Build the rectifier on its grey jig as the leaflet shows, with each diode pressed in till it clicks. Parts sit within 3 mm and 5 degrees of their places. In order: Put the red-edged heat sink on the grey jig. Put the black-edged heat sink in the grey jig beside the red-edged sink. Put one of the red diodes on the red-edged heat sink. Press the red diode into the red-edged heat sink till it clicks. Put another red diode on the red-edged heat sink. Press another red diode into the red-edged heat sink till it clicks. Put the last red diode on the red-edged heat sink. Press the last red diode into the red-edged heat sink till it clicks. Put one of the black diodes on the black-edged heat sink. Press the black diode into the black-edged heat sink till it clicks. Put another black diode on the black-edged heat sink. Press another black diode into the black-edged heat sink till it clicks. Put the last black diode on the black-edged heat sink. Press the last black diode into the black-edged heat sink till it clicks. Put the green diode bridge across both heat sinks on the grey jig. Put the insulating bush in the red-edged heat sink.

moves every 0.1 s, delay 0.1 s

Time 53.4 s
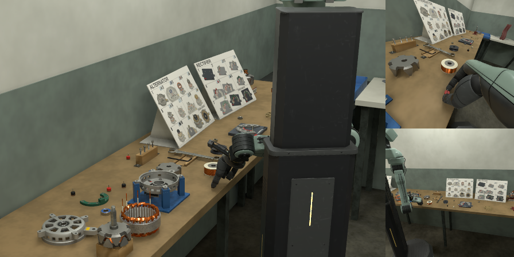C518 R523715746458590514527498596003t520539649i521571651m508552590r487548580e627665722

R500496500t500510497i501493498m500500496
R499492502t501506499i501495499m500500496r500500496
R497489505500501500500t500503500i500496500m500500496
R494487511i501496499m500500496r500501497
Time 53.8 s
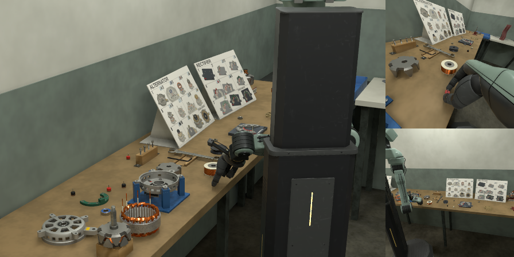C518 R523714746459590514527498596002t520541648i521571650m508553585r487548575e627665722

R489486518500502500500t501504499m500500498
R486487526500503500500
R486488532500503500500
R486488536501503500500t501506499i500495499
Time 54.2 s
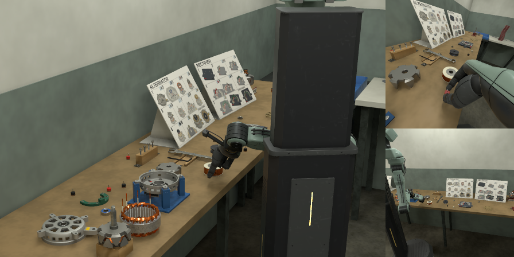C518 R519708754459590514530498595002t520541649i522571650m508553581r487549573e622668714

R487489541501504500500t501506498i500494498r500501499
R488490545501506500500t501507498i501493498m500500498r500501498
R490491548501506500500t501507498i501492498m500501497r500501497
R493492550501506500500t501508498m500500497r500501497
